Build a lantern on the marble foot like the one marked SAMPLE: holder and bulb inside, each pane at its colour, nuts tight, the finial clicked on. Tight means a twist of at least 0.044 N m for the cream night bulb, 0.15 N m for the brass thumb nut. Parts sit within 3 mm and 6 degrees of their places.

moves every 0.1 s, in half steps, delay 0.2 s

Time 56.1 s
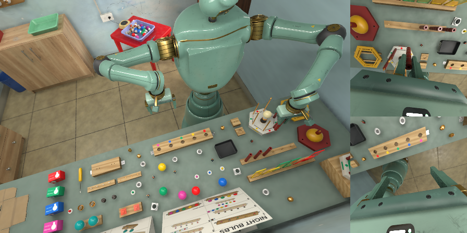C559 R463685369500600500402500481110e400639405 L604700354501600500401501488015e645631413

L490510547
L496536522
L499540506
hold
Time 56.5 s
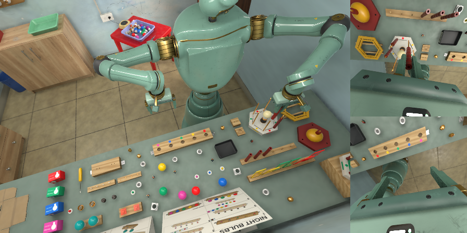C559 R463685369500600500402500481110e400639405 L602700364501600501401501488015e648630417

hold
L500498502
hold
L500502500
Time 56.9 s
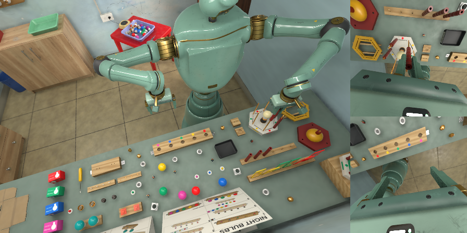C559 R463685369500600500402500481110e400639405 L602703364501600501401501488015e648631417

L500506500
L500510500
L500514500
L500512500
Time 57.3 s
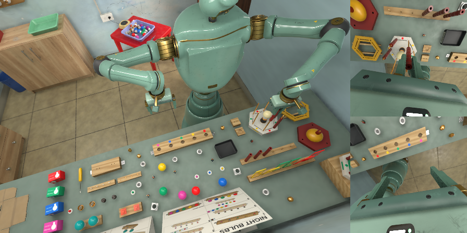C559 R463685369500600500402500481110e400639405 L602704364501600501401501488015e648632416

hold
hold
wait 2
L500536500
L500570500
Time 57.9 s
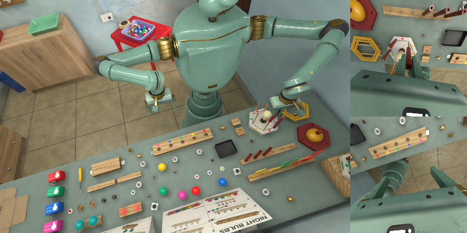C559 R463685369500600500402500481110e400639405 L602706364501600501401501488015e648633416

L500584500
L500584500
L500582502
L500578502
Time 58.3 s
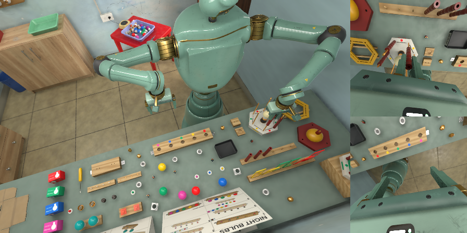C559 R463685369500600500402500481110e400639405 L602718364501600501401501489015e648639414

L500556500
L500532500
hold
L502502502
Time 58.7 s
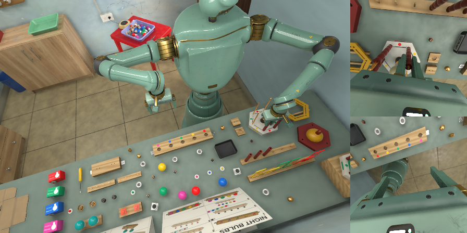C559 R463685369500600500402500481110e400639405 L602735364501600501401501489015e647649411

L502500500
hold
L500500500500500500521
hold
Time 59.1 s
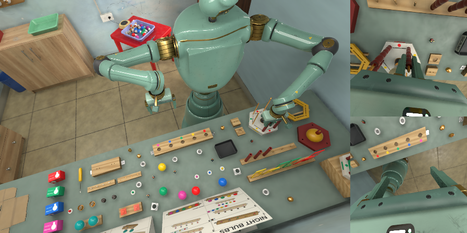C559 R463685369500600500402500481110e400639405 L602736364501600501401501489015e647649411

hold
hold
L500492502
L500460502
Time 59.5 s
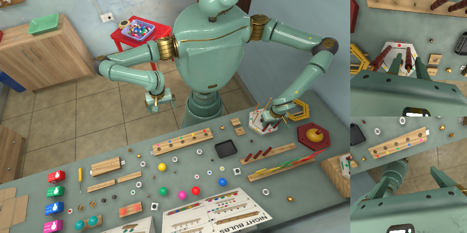C559 R463685369500600500402500481110e400639405 L602736364500600501401501489036e647649411

L500426500
L500410502
L498412498e500448510
L494434470
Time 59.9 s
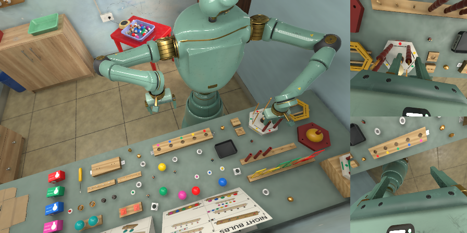C559 R463685369500600500402500481110e400639405 L602725364501600500401501489036e648642413

L488462442
L485496425
L483526417
L483544417
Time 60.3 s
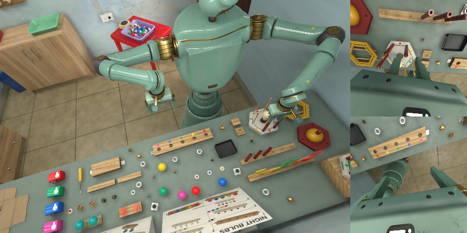C559 R463685369500600500402500481110e400639405 L600713355501600501401501489036e642638408

L483550423
L485554423
L486552428
L491532457
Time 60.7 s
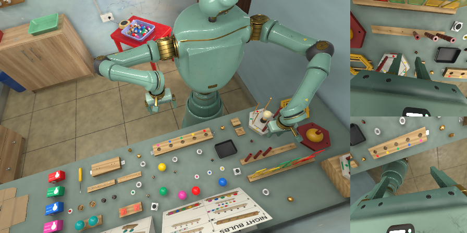C559 R463685369500600500402500481110e400639405 L597723337501600502401501489036e628648395

hold
L502500500
hold
L500502500
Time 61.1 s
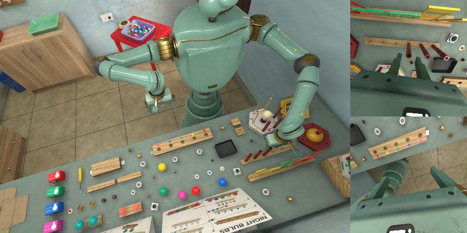C559 R463685369500600500402500481110e400639405 L596729330501600501401501489036e623652392

L498514498
L501528496
L500534498
L500534500
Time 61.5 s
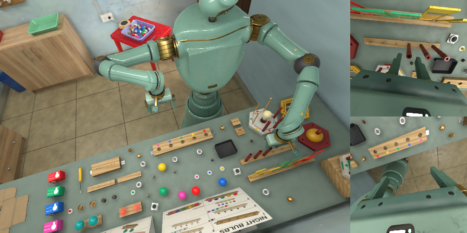C559 R463685369500600500402500481110e400639405 L596731329501600501401501489036e622654392

L500534500
L500530500
L500518502
hold
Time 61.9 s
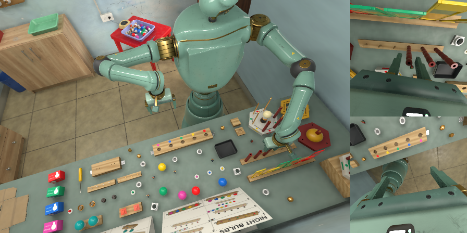C559 R463685369500600500402500481110e400639405 L596739329501600501401501489036e620659392

hold
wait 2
L500500500
L500500500500500500464
hold
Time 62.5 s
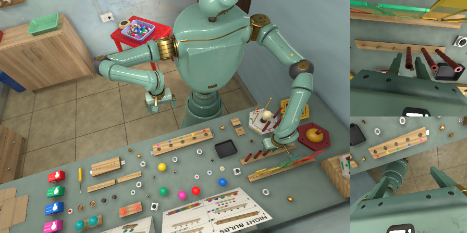C559 R463685369500600500402500481110e400639405 L596740329501600501401501489036e620660392

hold
hold
L502482502
L502450502e512462502
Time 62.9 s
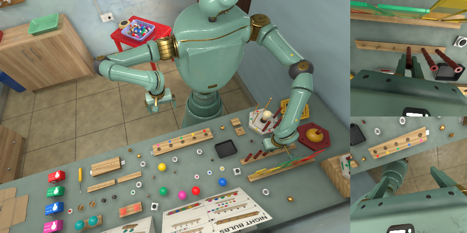C559 R463685369500600500402500481110e400639405 L596740329501600501401501489015e620660392

L502426511
L506418530
L511414547
L516416563
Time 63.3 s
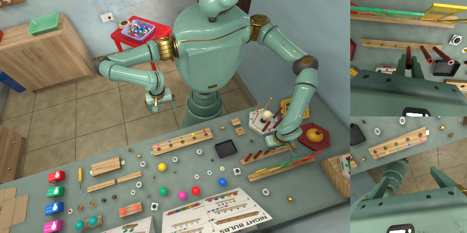C559 R463685369500600500402500481110e400639405 L596729331501600500401501489015e626650394

L516418571
L515420573
L517420573
L517422575
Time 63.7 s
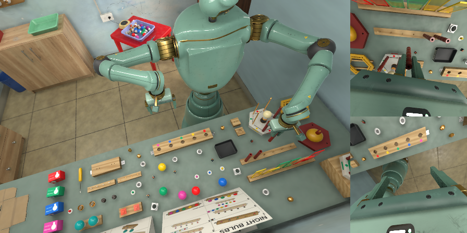C559 R463685369500600500402500481110e400639405 L599711344501600499401501489015e639637405

L520436582e540454562
L522460592
L524478601
L525490605
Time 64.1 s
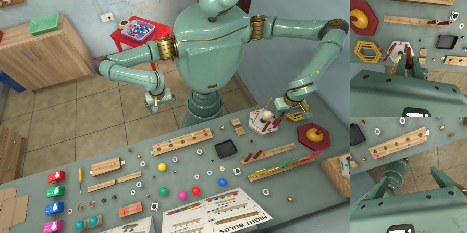C559 R463685369500600500402500481110e400639405 L602697359501600500401501489015e646629415

L525496605
L525498607
L523506597
L517524575
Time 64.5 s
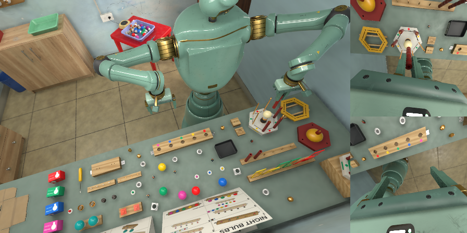C559 R463685369500600500402500481110e400639405 L608694384500600500401500488015e659630438

L511526547
L504514521
hold
hold
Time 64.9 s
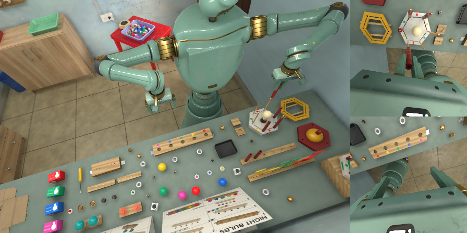C559 R463685369500600500402500481110e400639405 L611698398500600501401500488015e663635447

hold
L502502500
L502508500
L500512500
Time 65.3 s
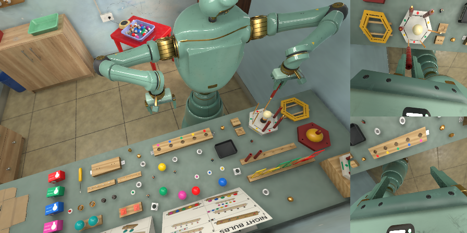C559 R463685369500600500402500481110e400639405 L611698398500600501401500488015e663635447

L500514500
L500510500
hold
hold
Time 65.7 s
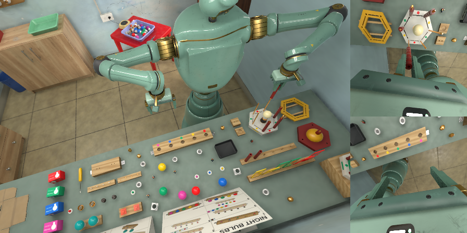C559 R463685369500600500402500481110e400639405 L611701398500600501401500488015e663636446

hold
L500530502
L500562500
L500574500
L500574500
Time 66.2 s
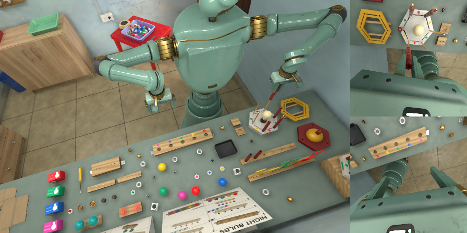C559 R463685369500600500402500481110e400639405 L611705398500600501401500488015e663637446

L500572502
L500570502
L502572500
L500570500
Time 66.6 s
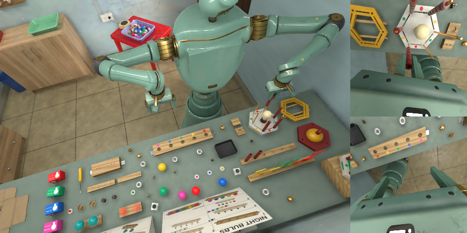C559 R463685369500600500402500481110e400639405 L611724398500600501401500489015e663645441

L500552500
L500530500
L502514502
hold
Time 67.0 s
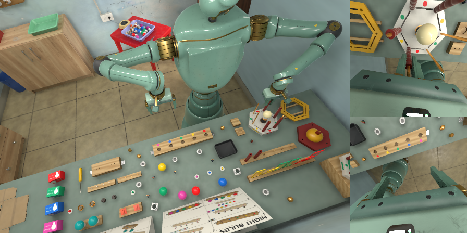C559 R463685369500600500402500481110e400639405 L611735398500600501401500489014e662650438

hold
hold
L500500500500500500522
hold
hold
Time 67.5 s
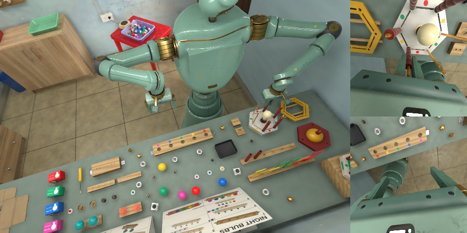C559 R463685369500600500402500481110e400639405 L611736398500600501401500489015e662650438

L500500502
L500476502
L500436502
L500408500
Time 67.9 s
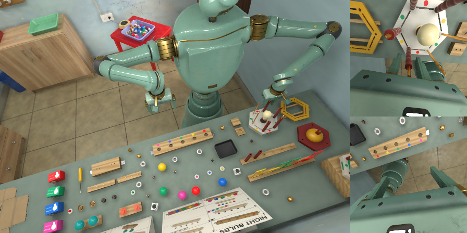C559 R463685369500600500402500481110e400639405 L611736398500600501401500489036e663650439

L498402498
L490418478
L477448444
L465476415
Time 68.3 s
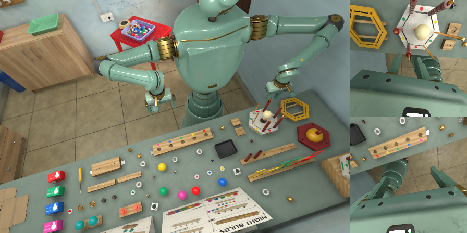C559 R463685369500600500402500481110e400639405 L611719398500600500401500489036e663644443

L459494404
L459502404
L459504404
L459504402
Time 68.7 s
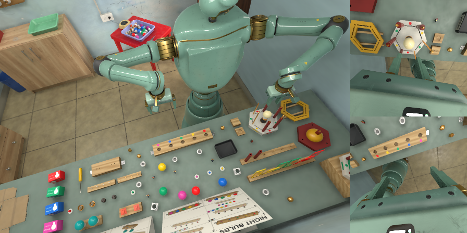C559 R463685369500600500402500481110e400639405 L603712379501600502401501488036e654637422

L459506402
L461516402
L462528406
L464536409
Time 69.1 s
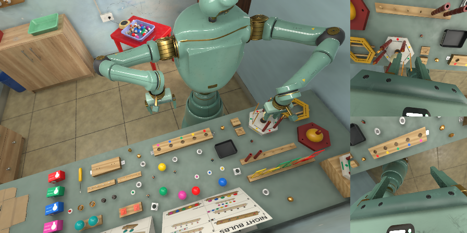C559 R463685369500600500402500481110e400639405 L595714357501600502401501488036e640639405

L464542409
L465546413
L467550415496500499500
L475540435
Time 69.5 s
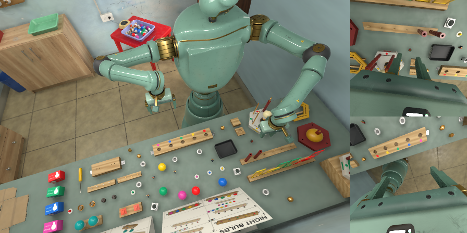C559 R463685369500600500402500481110e400639405 L587722337501600502401501489036e623648392

L488520469
hold
L504500501
hold
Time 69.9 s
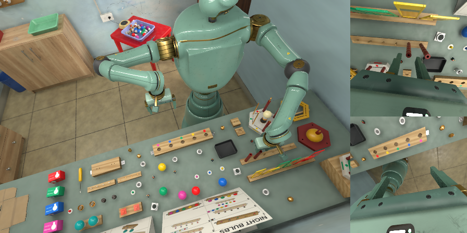C559 R463685369500600500402500481110e400639405 L582729325501600501401501489036e613654388

hold
L500514500
L500528498
L500534498
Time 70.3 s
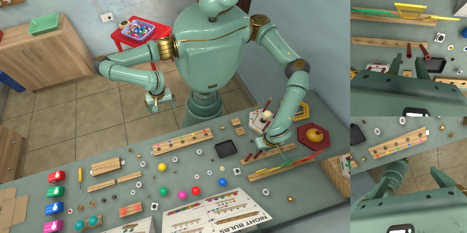C559 R463685369500600500402500481110e400639405 L583729325501600500401501489036e613655388

L498534500
L500534502
L502530502
L500518502
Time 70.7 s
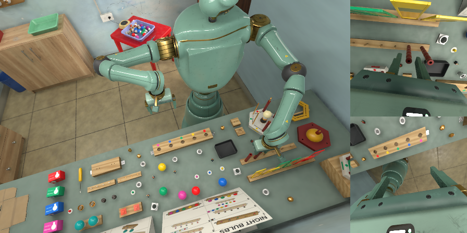C559 R463685369500600500402500481110e400639405 L582736325501600500401501489036e611659388

L498506500
hold
hold
L502498500500500500464
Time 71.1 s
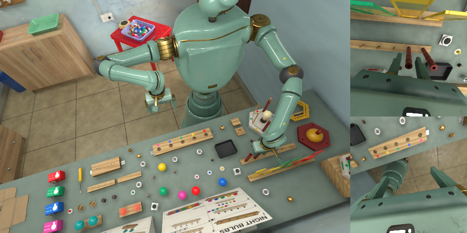C559 R463685369500600500402500481110e400639405 L582740325501600500401501489036e610662388

hold
L500500500
hold
L500494502
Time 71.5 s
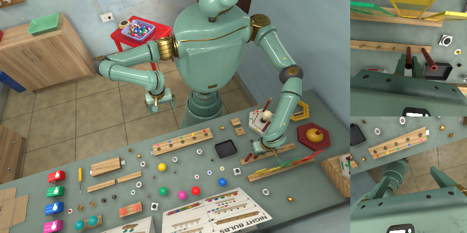C559 R463685369500600500402500481110e400639405 L583740325501600500401501489015e610662388

L500466502
L501434506
L504420527e543438511
L510418551e561432521
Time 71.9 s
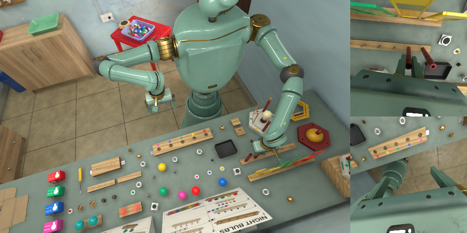C559 R463685369500600500402500481110e400639405 L582735325501600500401501489015e613658388

L514422570e571434533
L516428581e569436541
L517430585e562440544
L514430589e557442549
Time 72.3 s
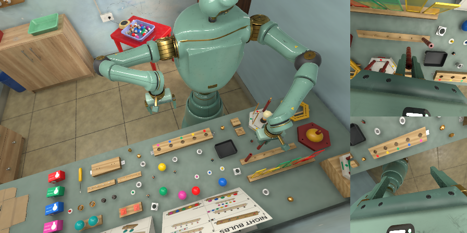C559 R463685369500600500402500481110e400639405 L585718337501600499401501489015e627643395

L515430587
L516430589
L517440594
L518452598
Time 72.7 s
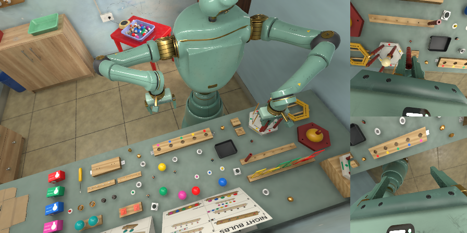C559 R463685369500600500402500481110e400639405 L588703356501600499401501488015e639630407

L519470604
L521488606
L520506602
L516520589502500500500
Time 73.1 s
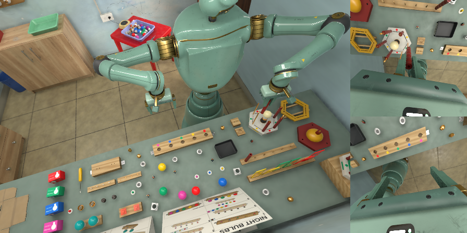C559 R463685369500600500402500481110e400639405 L591694377501600499401501488015e650626422

L511538555
L503548523
L501534506
hold
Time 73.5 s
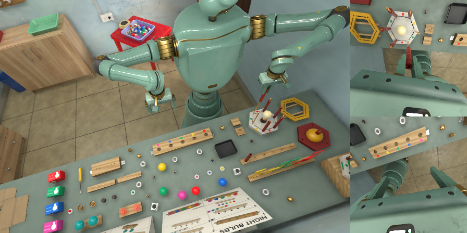C559 R463685369500600500402500481110e400639405 L594700393500600500401500488015e655630428

hold
hold
L500502500
L500508500
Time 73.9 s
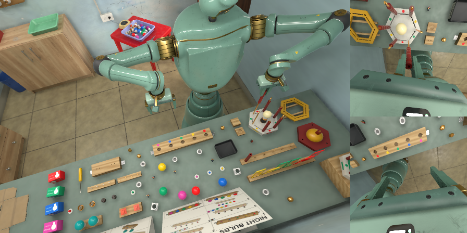C559 R463685369500600500402500481110e400639405 L594703394500600500401500489015e655631428

L500512500
L500514502
hold
hold
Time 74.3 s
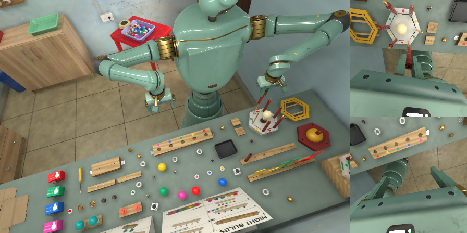C559 R463685369500600500402500481110e400639405 L594704393500600500401500489015e655632427

L500500500
hold
L500506500
L500534500
L500566500
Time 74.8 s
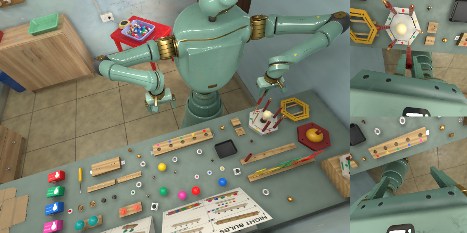C559 R463685369500600500402500481110e400639405 L594706393500600500401500489015e655633427

L500580500
L500582500
L500582502
L500578502
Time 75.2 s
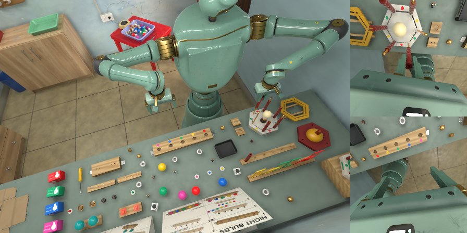C559 R463685369500600500402500481110e400639405 L594720393501600501401501489015e655642423

L500556502
L502532500
L502514500
hold
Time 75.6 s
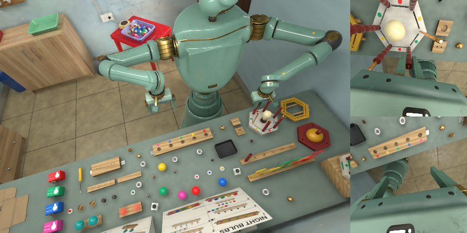C559 R463685369500600500402500481110e400639405 L594735394501600501401501489015e654650420

hold
hold
L500502500500500500521
hold
hold
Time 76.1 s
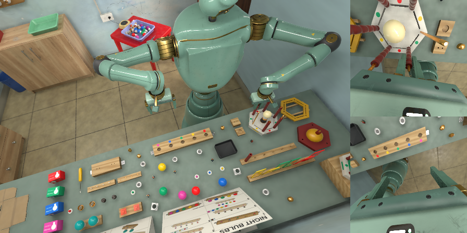C559 R463685369500600500402500481110e400639405 L594736394500600500401501489015e654650420

hold
L500476502
L500436502
L500408500
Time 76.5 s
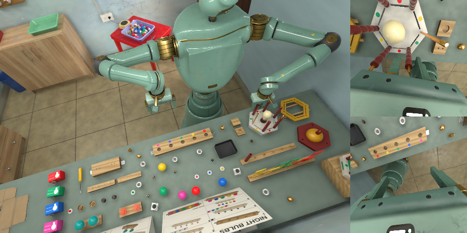C559 R463685369500600500402500481110e400639405 L594736394501600501401501489036e654649421

L500404500
L492418480
L480448447
L470474420
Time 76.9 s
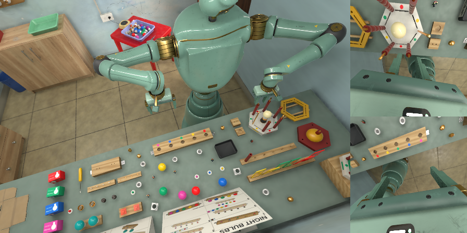C559 R463685369500600500402500481110e400639405 L594717393500600500401500489036e655638424

L466494409
L465504405
L465508403
L467512405
